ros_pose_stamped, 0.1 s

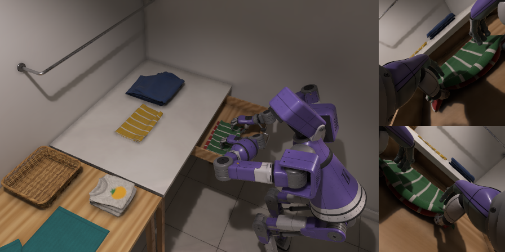R 490 -215 747, 31 3 -95, 92 23 31, 42, tips 15 18 124, 21 76 125, 4 76 125, -13 76 122. L 474 -50 746, 31 4 -95, -95 4 -30, 42, tips 15 -18 124, 21 -75 125, 4 -75 125, -13 -76 121. Base. Camera 125 1119 2032, 34 -64 -69, -86 -51 5
right_pose: {position: {x: 0.4899, y: -0.2151, z: 0.7469}, orientation: {x: 0.609, y: 0.777, z: 0.110, w: 0.116}}
right_gripper: {position: 0.0423}
right_thumb: {thumb_x: 0.0147, thumb_y: 0.0185, thumb_z: 0.1242}
right_index: {index_x: 0.0212, index_y: 0.0759, index_z: 0.1252}
right_middle: {middle_x: 0.0037, middle_y: 0.0755, middle_z: 0.1252}
right_ring: {ring_x: -0.0127, ring_y: 0.0760, ring_z: 0.1218}
left_pose: {position: {x: 0.4745, y: -0.0498, z: 0.7455}, orientation: {x: -0.686, y: 0.711, z: -0.094, w: 0.124}}
left_gripper: {position: 0.0419}
left_thumb: {thumb_x: 0.0146, thumb_y: -0.0185, thumb_z: 0.1242}
left_index: {index_x: 0.0209, index_y: -0.0753, index_z: 0.1255}
left_middle: {middle_x: 0.0040, middle_y: -0.0755, middle_z: 0.1255}
left_ring: {ring_x: -0.0125, ring_y: -0.0762, ring_z: 0.1215}
base: {forward: 0.0000, left: 0.0000, turn_left: 0.000}

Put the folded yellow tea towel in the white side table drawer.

right_pose: {position: {x: 0.4882, y: -0.2151, z: 0.7478}, orientation: {x: 0.610, y: 0.778, z: 0.103, w: 0.110}}
right_gripper: {position: 0.0486}
right_thumb: {thumb_x: 0.0147, thumb_y: 0.0165, thumb_z: 0.1242}
right_index: {index_x: 0.0212, index_y: 0.0779, index_z: 0.1252}
right_middle: {middle_x: 0.0037, middle_y: 0.0775, middle_z: 0.1252}
right_ring: {ring_x: -0.0127, ring_y: 0.0780, ring_z: 0.1218}
left_pose: {position: {x: 0.4721, y: -0.0503, z: 0.7465}, orientation: {x: -0.686, y: 0.712, z: -0.089, w: 0.120}}
left_gripper: {position: 0.0478}
left_thumb: {thumb_x: 0.0146, thumb_y: -0.0165, thumb_z: 0.1242}
left_index: {index_x: 0.0209, index_y: -0.0773, index_z: 0.1255}
left_middle: {middle_x: 0.0040, middle_y: -0.0775, middle_z: 0.1255}
left_ring: {ring_x: -0.0125, ring_y: -0.0772, ring_z: 0.1215}
base: {forward: -0.0002, left: -0.0001, turn_left: 0.000}
